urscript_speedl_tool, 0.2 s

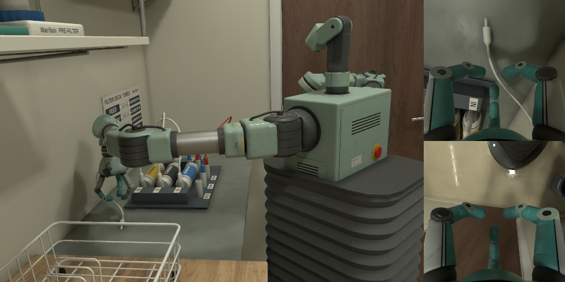R 427 412 1391, 20 97 -16, -79 25 57, 33, tips 0 -24 133, 21 13 133, -21 12 132. L -341 483 1085, 3 100 -8, -83 -2 -56, 33, tips 0 24 132, 21 -12 133, -21 -12 133. Base. Camera 552, -2 27 96, 100 6 0

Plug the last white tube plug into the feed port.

speedl(in_tool([0.000, 0.000, 0.000, 0.00, 0.00, 0.00]), a=5) # right
rq_move(196) # right
set_thumb([0.000, 0.000, 0.000]) # right
set_index([0.000, 0.000, 0.000]) # right
set_middle([0.000, 0.000, 0.000]) # right
speedl(in_tool([0.035, 0.010, 0.007, -0.11, 0.26, -0.65]), a=5) # left
rq_move(197) # left
set_thumb([0.000, 0.000, 0.000]) # left
set_index([0.000, 0.000, 0.000]) # left
set_middle([0.000, 0.000, 0.000]) # left
set_base([0.000, 0.000, 0.00])
